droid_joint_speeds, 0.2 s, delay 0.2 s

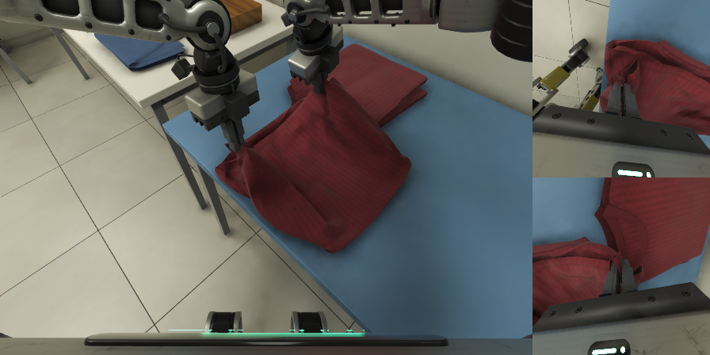R joints 98 8 -117 58 -92 77 7, 605 -126 915, 24 -30 -93, 65 -66 38, 5. L joints 103 23 -115 94 -68 67 105, 430 58 910, -12 -12 -98, 69 -72 0, 4. Torso joints 402. Base. Head 0 56. Camera 111 0 1263, 56 0 -83, 0 -100 0

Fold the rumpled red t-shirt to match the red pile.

[0.28, 0.24, 0.01, 0.37, -0.01, 0.16, 0.04, 0.96, 0.29, -0.01, 0.09, 0.19, 0.21, 0.08, 0.16, 1.00, -0.002, 0.000, 0.000, 0.00, 0.00, 0.00]
